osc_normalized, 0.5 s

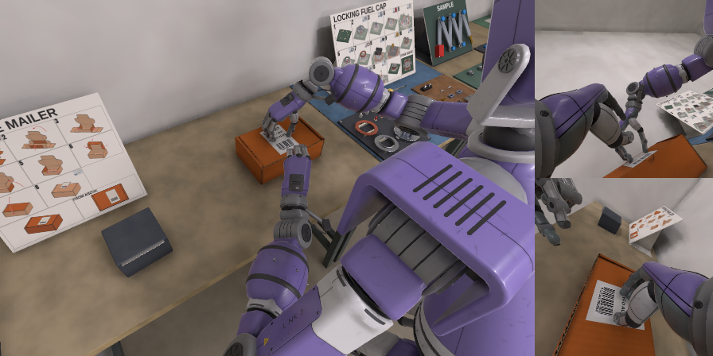R 560 8 913, 1 2 -100, 28 96 2, 35, tips 14 22 124, 21 71 126, 4 72 125, -12 72 121. L 419 53 970, 74 -58 -34, -27 20 -94, 14, tips 15 -26 124, 15 -67 125, 7 -44 74, -10 -41 65. Base. Camera 37 446 1520, 51 -38 -77, -57 -82 3

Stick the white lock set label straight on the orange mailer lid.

[-0.110, 0.001, 0.080, 0.000, 0.000, 0.000, 0.29, 0.008, 0.004, 0.005, 0.000, 0.000, 0.000, 0.000, 0.000, 0.000, 0.000, 0.000, 0.000, -0.014, 0.006, 0.006, 0.000, 0.000, 0.000, 0.70, 0.000, 0.000, 0.000, 0.000, 0.000, 0.000, 0.000, 0.000, 0.000, 0.000, 0.000, 0.000, 0.000, 0.000, 0.000]
